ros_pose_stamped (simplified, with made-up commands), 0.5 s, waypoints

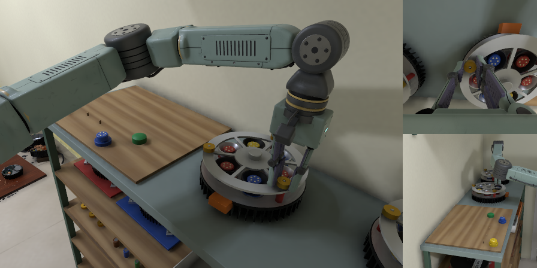R 648 -333 102, -1 0 -100, -6 100 0, 24. Base. Camera 208 -468 433, 68 53 -50, 64 -76 7
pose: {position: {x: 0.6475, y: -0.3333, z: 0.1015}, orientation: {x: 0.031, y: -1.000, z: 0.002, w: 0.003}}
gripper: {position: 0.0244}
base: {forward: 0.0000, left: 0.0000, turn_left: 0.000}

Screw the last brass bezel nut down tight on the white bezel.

pose: {position: {x: 0.6483, y: -0.3324, z: 0.1014}, orientation: {x: -0.484, y: -0.875, z: 0.000, w: 0.003}}
gripper: {position: 0.0218}
base: {forward: -0.0001, left: 0.0001, turn_left: 0.000}
